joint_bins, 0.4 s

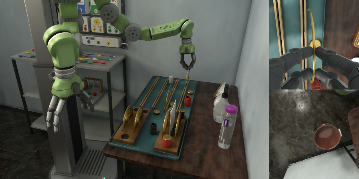R joints 70 -32 85 61 116 152 -15, 202 -535 275, 0 0 -100, 48 88 0, 126, tips 18 -74 147, 18 74 147, -18 74 147, -18 -74 147. L joints 7 24 15 65 144 116 -55, 625 249 176, 16 -2 -99, 97 -18 16, 0, tips 18 8 148, 18 -8 148, -18 -8 148, -18 8 147. Torso joints 778. Base. Camera 511 -1138 698, -14 88 -45, 99 16 -1

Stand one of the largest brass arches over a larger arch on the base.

128 128 128 128 128 128 128 255 128 128 128 128 128 128 128 128 128 128 128 128 92 117 140 142 110 150 151 0 128 128 128 128 128 128 128 128 128 128 128 128 128 128 128 128
